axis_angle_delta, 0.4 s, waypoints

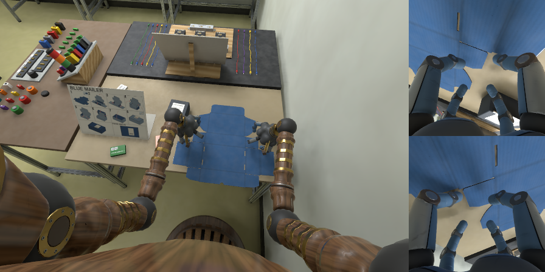R 690 -212 42, 29 22 -93, 79 50 36, 82, tips 0 -55 181, 47 0 179, 0 47 179, -47 0 179. L 667 169 55, 32 -21 -92, -82 42 -38, 86, tips 0 59 181, 47 0 179, 0 -47 179, -47 0 179. Base. Camera 104 12 1018, 49 8 -87, 16 -99 0

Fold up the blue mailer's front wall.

right position: -2.7 4.9 2.4; rotation: -0.59 0.53 0.62 8.5; gripper: 7.5; thumb: 0.0 0.7 -0.2; index: 0.0 0.0 0.0; middle: 0.0 0.0 0.0; ring: 0.0 0.0 0.0
left position: -7.7 -2.9 3.0; rotation: -0.44 -0.89 -0.11 7.5; gripper: 7.5; thumb: 0.0 -1.1 -0.2; index: 0.1 0.0 0.0; middle: 0.0 0.0 0.0; ring: 0.0 0.0 0.0
base: 0.0 0.0 -0.1
